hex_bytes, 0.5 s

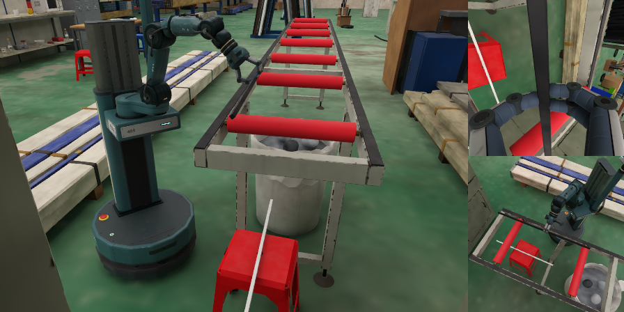R 76 288 1141, 67 72 -21, 70 -70 -15, 7, tips 0 -13 108, 10 8 109, -10 8 109. Camera 1320, 0 45 89, 100 0 0

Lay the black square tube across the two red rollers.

BA89CFB238657F77F4FFF800800800800800800800800800
